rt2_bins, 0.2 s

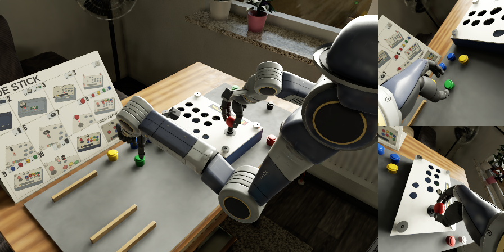R 403 -49 111, 0 0 -100, 93 -37 0, 26, tips 15 26 124, 24 67 125, 6 67 125, -10 40 60, -21 39 55. L 544 215 76, 1 0 -100, -88 47 -1, 45, tips 15 -17 124, 24 -77 125, 7 -77 125, -10 -40 66, -22 -39 59. Base. Camera -35 630 715, 53 -58 -62, -73 -68 2

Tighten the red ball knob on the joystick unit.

0 128 128 128 127 129 82 226 128 132 126 128 126 127 128 126 127 128 129 127 128 129 127 128 128 128 128 128 128 135 128 128 128 128 128 128 128 128 128 128 128 128 128 128 128 128 128 128
